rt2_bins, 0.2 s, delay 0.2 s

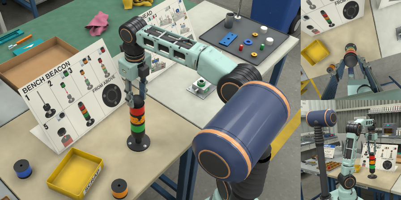R 447 128 255, 0 0 -100, 25 -97 0, 46. Base. Camera -315 522 1100, 61 -36 -71, -51 -86 0

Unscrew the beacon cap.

0 128 129 125 128 128 128 188 128 128 128
